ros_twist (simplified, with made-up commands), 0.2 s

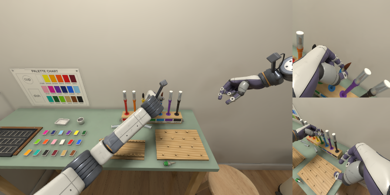R 585 -333 262, -25 57 -79, 95 31 -8, 13, tips 15 27 125, 15 67 126, 6 43 74, -10 40 66, -21 39 59. L 726 -75 175, 58 -62 -53, -75 -66 -5, 1, tips 17 -35 124, 16 -58 126, 6 -45 64, -10 -42 57, -22 -41 52. Base. Camera 139 1 558, 84 1 -55, 1 -100 0

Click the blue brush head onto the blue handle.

right_twist: {linear: {x: 0.000, y: 0.000, z: 0.000}, angular: {x: 0.00, y: 0.00, z: 0.00}}
right_gripper: {position: 0.013}
right_thumb: {thumb_x: 0.000, thumb_y: 0.000, thumb_z: 0.000}
right_index: {index_x: 0.000, index_y: 0.000, index_z: 0.000}
right_middle: {middle_x: 0.000, middle_y: 0.000, middle_z: 0.000}
right_ring: {ring_x: 0.000, ring_y: 0.000, ring_z: 0.000}
right_little: {little_x: 0.000, little_y: 0.000, little_z: 0.000}
left_twist: {linear: {x: 0.002, y: 0.003, z: 0.004}, angular: {x: -0.05, y: -0.02, z: 0.00}}
left_gripper: {position: 0.000}
left_thumb: {thumb_x: 0.005, thumb_y: -0.019, thumb_z: -0.012}
left_index: {index_x: 0.007, index_y: 0.028, index_z: -0.013}
left_middle: {middle_x: 0.000, middle_y: 0.000, middle_z: 0.000}
left_ring: {ring_x: 0.000, ring_y: 0.000, ring_z: 0.000}
left_little: {little_x: 0.000, little_y: 0.000, little_z: 0.000}
cmd_vel: {linear: {x: 0.000, y: 0.000}, angular: {z: 0.00}}
